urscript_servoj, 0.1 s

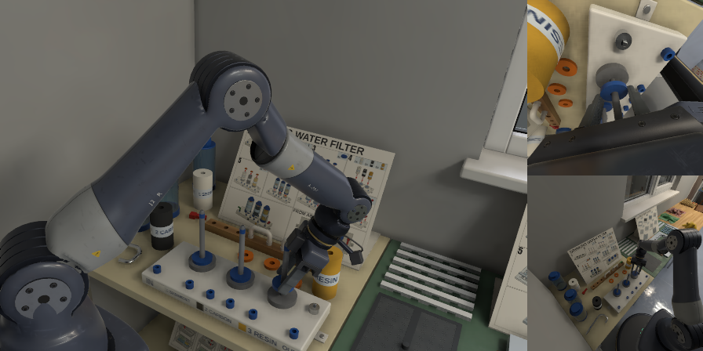R joints 34 54 74 12 78 20, 442 -201 82, -24 41 -88, -86 -50 0, 45. Torso joints 465. Base. Camera -217 -490 686, 79 42 -45, 50 -87 6
servoj([0.5930, 0.9420, 1.2907, 0.2159, 1.3656, 0.3560])
rq_move(150)
set_torso([0.465])
set_base([0.000, 0.000, 0.0000])

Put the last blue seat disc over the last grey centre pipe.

servoj([0.5929, 0.9770, 1.2948, 0.2178, 1.3237, 0.3474])
rq_move(172)
set_base([0.000, 0.000, -0.0003])
